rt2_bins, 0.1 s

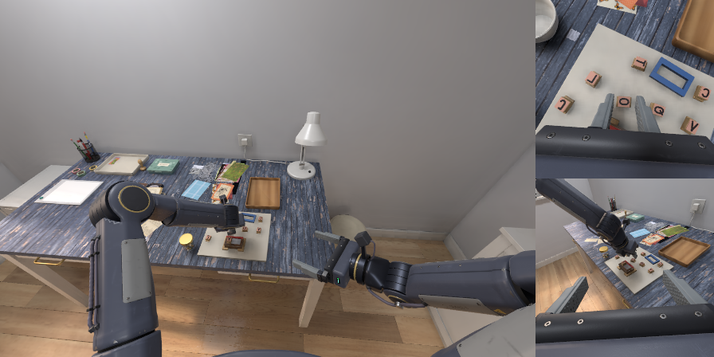R 378 -111 270, 56 76 -33, 79 -61 -6, 110. L 611 163 57, 48 14 -86, 28 -96 0, 31. Camera 58 0 795, 76 1 -65, 1 -100 0

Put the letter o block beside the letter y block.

0 128 128 128 128 128 128 0 128 128 125 128 128 128 183
